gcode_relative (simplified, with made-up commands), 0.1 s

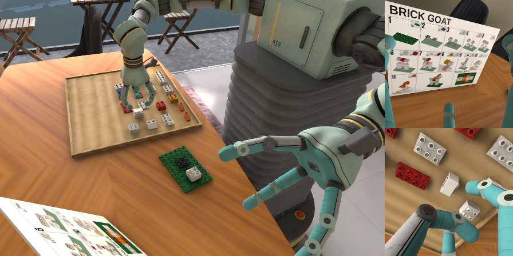R 519 -221 821, -1 -8 -100, 8 99 -8, 47, tips 0 27 101, 30 17 147, -30 17 147. L 538 397 1050, 92 -2 -39, 30 -57 76, 142, tips 0 82 147, 71 -41 147, -71 -41 147. Base. Camera 718 524 1345, -38 -66 -65, -88 47 4

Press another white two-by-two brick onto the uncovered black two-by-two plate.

T1 G91 G1 X-0.1 Y0.3 Z0.1 A-5.4 B0.5 C0.1 S47.3
T1 M100 (thumb) 0.0 0.0 -1.3
T2 G91 G1 X0.2 Y0.6 Z-0.3
